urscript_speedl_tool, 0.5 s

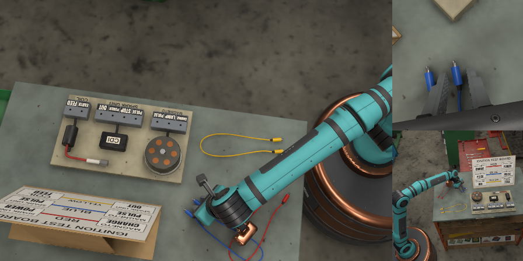R 32 1421 368, -34 90 27, 64 1 77, 28. Base. Camera 1436, 1 92 39, 100 -1 0

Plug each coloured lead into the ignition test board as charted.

speedl(in_tool([0.000, -0.001, -0.001, 0.00, 0.01, 0.00]), a=5)
rq_move(255)
set_base([0.000, 0.000, 0.000])
